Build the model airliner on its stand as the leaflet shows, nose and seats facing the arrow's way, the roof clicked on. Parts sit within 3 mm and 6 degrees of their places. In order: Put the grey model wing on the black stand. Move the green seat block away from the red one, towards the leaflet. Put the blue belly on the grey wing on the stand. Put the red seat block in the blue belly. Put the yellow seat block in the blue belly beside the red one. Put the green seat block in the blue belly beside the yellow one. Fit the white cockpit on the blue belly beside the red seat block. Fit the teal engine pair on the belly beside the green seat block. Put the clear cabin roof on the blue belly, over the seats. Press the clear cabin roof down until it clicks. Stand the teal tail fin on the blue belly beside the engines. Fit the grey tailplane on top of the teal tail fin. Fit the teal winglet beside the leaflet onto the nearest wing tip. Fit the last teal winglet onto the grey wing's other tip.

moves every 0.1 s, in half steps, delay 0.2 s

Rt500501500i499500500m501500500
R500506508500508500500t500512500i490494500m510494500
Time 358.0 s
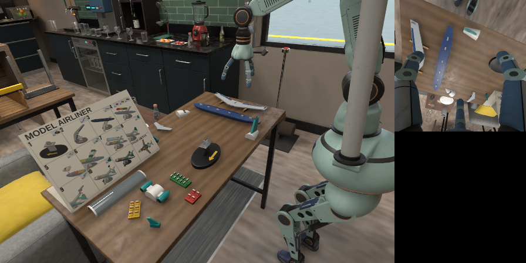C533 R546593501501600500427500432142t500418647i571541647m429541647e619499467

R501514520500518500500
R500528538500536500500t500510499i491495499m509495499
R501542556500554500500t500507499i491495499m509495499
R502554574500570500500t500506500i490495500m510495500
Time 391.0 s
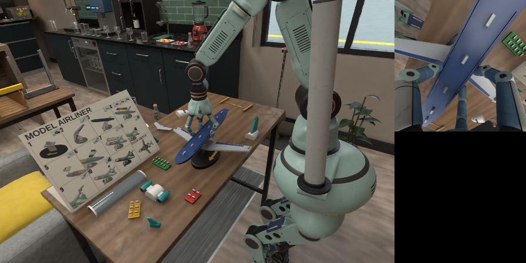C533 R499626447504600497413505549056t500456647i525520645m475520645e557502439

R503492510496500496500
R500494506
hold
hold
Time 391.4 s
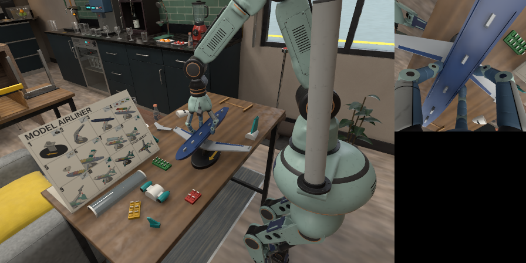C533 R500625449506600494413508549056t500456647i525520645m475520645e558502440

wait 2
R500512492
R497524486
R495520486
R496510492498500500500
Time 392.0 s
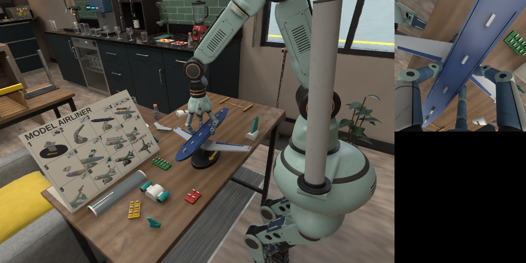C533 R499627447506600495413508549056t500456647i525520645m475520645e556503440

R500510498
R500514500
hold
hold
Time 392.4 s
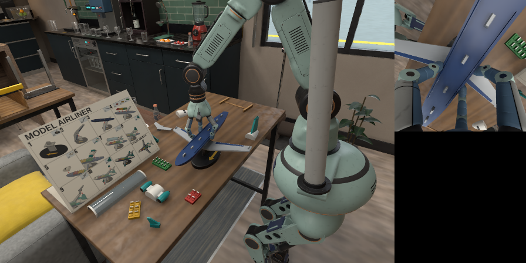C533 R499631446506600494413509549056t500456647i525520645m475520645e553504440

hold
hold
hold
R500504500
R500510500
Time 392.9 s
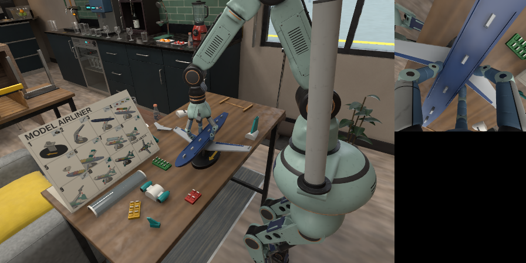C533 R499631446506600494413509549056t500456647i525520645m475520645e553504440

R500512500
R500510500
R500506500
hold
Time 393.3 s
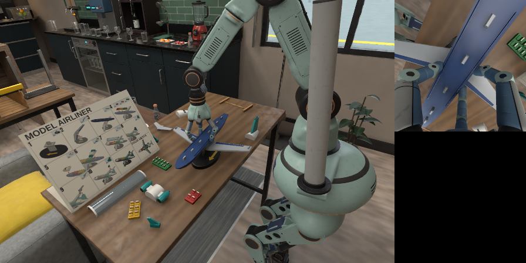C533 R499633446506600494413509549056t500456647i525520645m476520645e551505441

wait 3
R500500500t500515497i494493498m506493498
Rt500507499i503498500m496498501
Rt500497500i513504502m486504502
Rt500494500i517506502m483506502
Rt500494500i517506501m482506501
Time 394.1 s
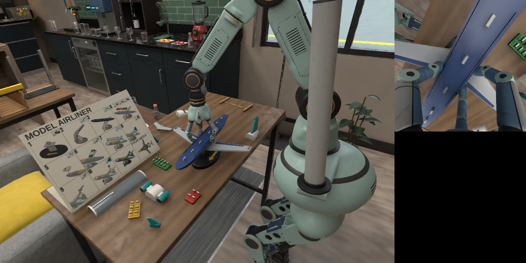C533 R499634446506600494413509549058t500456647i526521645m474521645e551505441

Ri510502500m490502500
Rt500499500i504499500m496500500
Rm500499500
Ri499499500
